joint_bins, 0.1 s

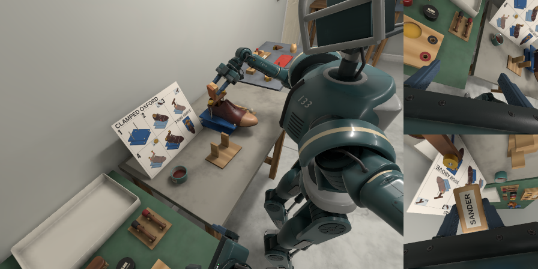R joints 5 54 15 122 -97 74 146, 448 -299 1101, 58 53 -62, -77 59 -22, 43. L joints 54 121 -74 122 -35 37 -38, 332 412 1077, 56 -48 -68, -29 -88 38, 110. Torso joints 469. Base. Camera 248 592 1634, 23 -71 -66, -97 -23 -9

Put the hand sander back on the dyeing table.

127 128 130 128 129 128 127 77 128 129 128 129 128 128 128 255 128 127 126 128
